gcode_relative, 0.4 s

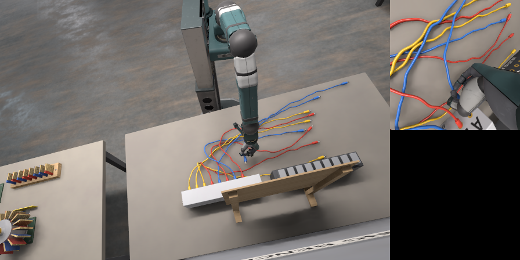R 106 -548 877, -51 -48 -72, 74 18 -64, 0, tips 18 37 107, 19 52 108, 6 45 62. Base. Camera 68 -921 2004, -18 43 -89, 98 3 -18

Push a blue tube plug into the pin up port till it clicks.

G91 G1 X10.4 Y-41.6 Z-11.4 A0.4 B0.6 C1.1 S0.0
